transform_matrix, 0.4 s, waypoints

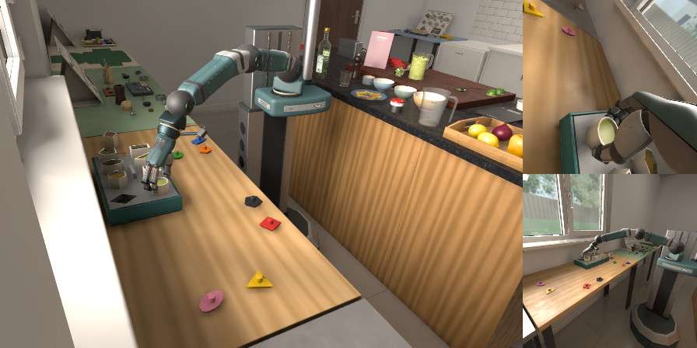R 497 -660 78, -9 -7 -99, 66 -75 0, 45, tips 15 16 124, 24 76 125, 6 76 125. Base. Camera 1457 -833 643, -78 41 -48, 44 90 5
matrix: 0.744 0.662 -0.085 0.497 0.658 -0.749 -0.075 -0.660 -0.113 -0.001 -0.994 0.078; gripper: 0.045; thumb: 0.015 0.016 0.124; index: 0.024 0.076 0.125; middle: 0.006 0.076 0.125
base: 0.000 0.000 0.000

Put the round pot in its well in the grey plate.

matrix: 0.744 0.663 -0.084 0.497 0.659 -0.748 -0.074 -0.660 -0.112 0.000 -0.994 0.077; gripper: 0.061; thumb: 0.015 0.007 0.125; index: 0.024 0.086 0.125; middle: 0.006 0.086 0.125
